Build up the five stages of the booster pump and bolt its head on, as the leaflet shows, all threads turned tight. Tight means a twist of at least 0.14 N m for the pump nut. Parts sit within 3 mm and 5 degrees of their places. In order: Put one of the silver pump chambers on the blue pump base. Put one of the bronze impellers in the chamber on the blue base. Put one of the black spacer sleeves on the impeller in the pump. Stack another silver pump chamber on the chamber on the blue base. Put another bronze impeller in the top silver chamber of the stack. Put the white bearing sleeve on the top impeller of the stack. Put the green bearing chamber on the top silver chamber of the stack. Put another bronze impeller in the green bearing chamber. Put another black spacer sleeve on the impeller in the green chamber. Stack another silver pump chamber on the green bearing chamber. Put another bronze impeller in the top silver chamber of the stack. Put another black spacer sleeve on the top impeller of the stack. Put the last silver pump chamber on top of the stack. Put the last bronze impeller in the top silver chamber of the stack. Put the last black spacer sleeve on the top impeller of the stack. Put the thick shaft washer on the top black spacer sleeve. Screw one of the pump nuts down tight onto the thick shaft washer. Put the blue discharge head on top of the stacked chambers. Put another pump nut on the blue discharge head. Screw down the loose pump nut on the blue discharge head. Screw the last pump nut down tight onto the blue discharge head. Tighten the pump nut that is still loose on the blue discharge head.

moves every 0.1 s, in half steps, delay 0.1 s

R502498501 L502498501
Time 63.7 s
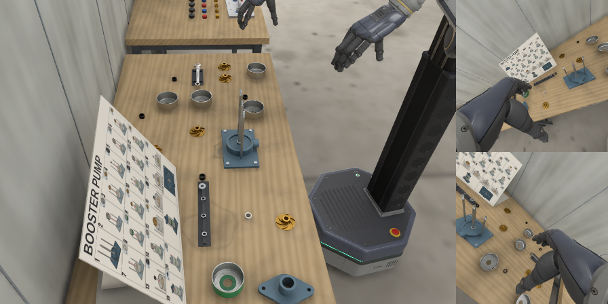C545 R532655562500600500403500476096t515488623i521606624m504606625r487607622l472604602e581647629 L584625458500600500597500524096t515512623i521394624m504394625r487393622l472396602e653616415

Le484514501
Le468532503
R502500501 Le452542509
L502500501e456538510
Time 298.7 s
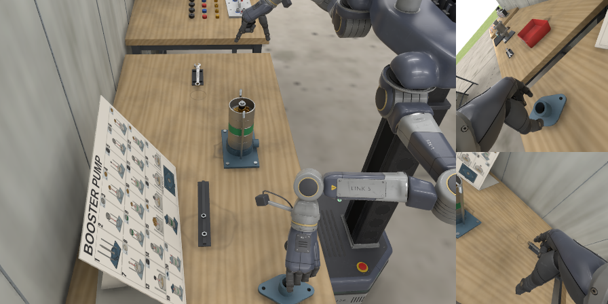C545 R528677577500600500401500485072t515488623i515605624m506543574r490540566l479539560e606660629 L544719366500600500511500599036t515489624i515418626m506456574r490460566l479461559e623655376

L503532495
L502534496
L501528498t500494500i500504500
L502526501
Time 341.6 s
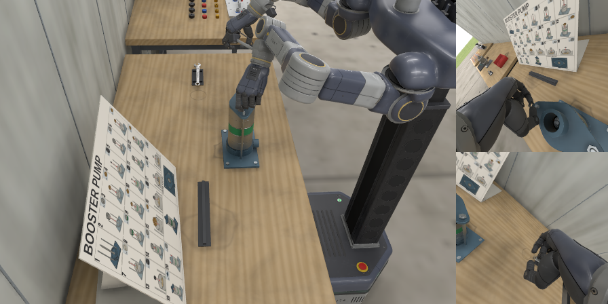C545 R514677557500600500401500485008t517531606i518563608m506543574r490540566l478539559e580652624 L519683483500600500545500589002t518466606i518443608m507455562r490458556l478459551e547622432

R503498495
L503500495
hold
hold
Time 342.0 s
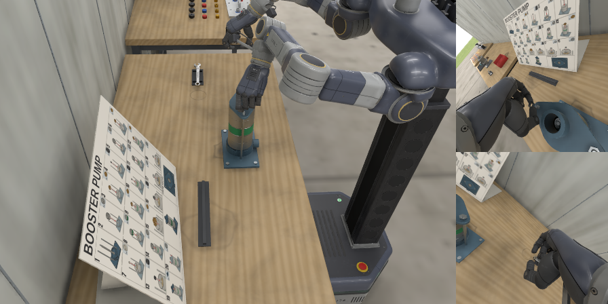C545 R514677557500600500401500485008t517531606i518563608m506543574r490540566l478539559e579652624 L519684482500600500545500589002t518466606i518443608m507455562r490458556l478459551e547622432

hold
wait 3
L503512499
L501524498e499498506
L501522498e503486508
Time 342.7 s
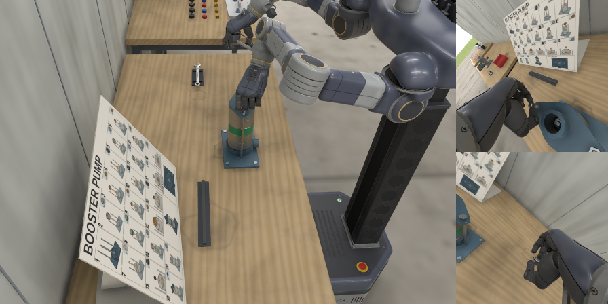C545 R514677557500600500401500485008t517531606i518563608m506543574r490540566l478539559e579652624 L519685482500600500545500589002t518466606i518443608m507455562r490458556l478459551e547623432

L502512496e502490505
L503510497e499500502
L503508497e499502502
hold
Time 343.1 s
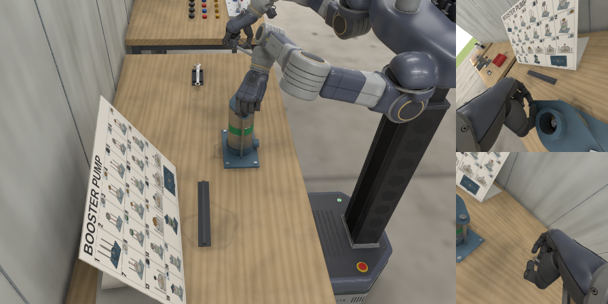C545 R514677557500600500401500485008t517531606i518563608m506543574r490540566l478539559e579652624 L519689482500600500545500589002t518466606i518443608m507455562r490458556l478459551e548621433

L501500498
hold
hold
hold
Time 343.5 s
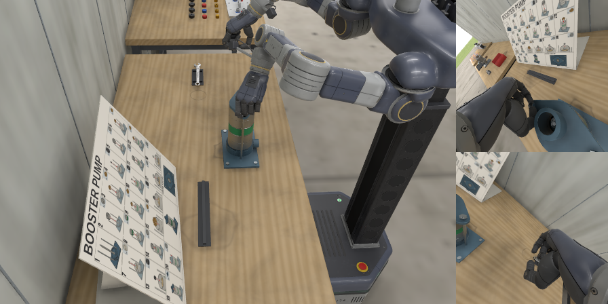C545 R514677557500600500401500485008t517531606i518563608m506543574r490540566l478539559e579652624 L519689482500600500545500589002t518466606i518443608m507455562r490458556l478459551e548621433

hold
hold
L503502499
hold
L503502499
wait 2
L503500499500508500500
